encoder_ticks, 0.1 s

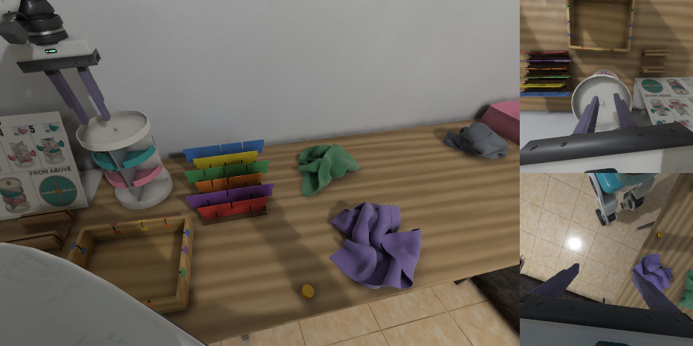R joints 115 70 -82 126 -63 110 -83, 310 -290 344, 0 0 -100, 58 81 0, 128. L joints 86 79 -57 69 78 -115 35, 393 620 308, 1 0 -100, -73 68 -1, 36. Torso joints 390. Base. Camera 143 38 584, 64 33 -69, 46 -89 0
3362,2844,1120,3480,1334,3302,1105,128,3022,2943,1395,2836,2940,738,2445,36,390,0,0,2048

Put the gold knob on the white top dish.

3362,2844,1120,3480,1335,3302,1105,128,3007,2942,1387,2950,3001,741,2572,38,390,0,0,2048
